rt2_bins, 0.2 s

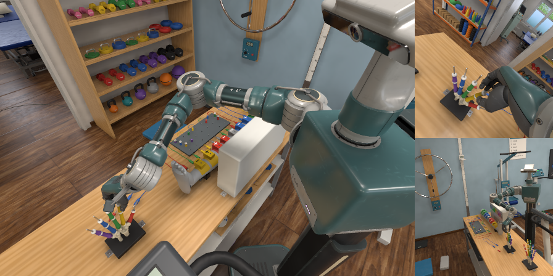R 608 -95 961, 13 9 -99, 86 -50 7, 19, tips 15 30 124, 21 63 125, 4 64 125, -13 63 122, -27 63 109. Base. Camera 340 265 1577, -4 -73 -68, -100 6 -1

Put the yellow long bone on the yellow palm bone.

0 128 128 128 128 128 128 209 128 128 128 128 128 128 128 128 128 128 128 128 128 128 128 128 128 128
